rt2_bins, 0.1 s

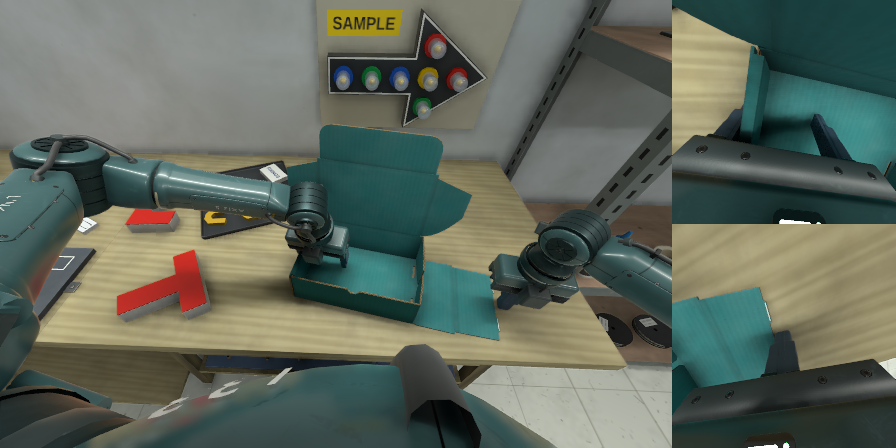R 446 -224 17, 8 0 -100, 1 -100 0, 0. L 460 142 16, 27 -2 -96, 0 -100 2, 80. Base. Head 15 46. Camera 105 21 508, 67 18 -72, 26 -97 0

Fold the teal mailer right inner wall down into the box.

0 128 130 128 128 128 128 254 128 128 128 128 128 128 69 128 128 128 128 128
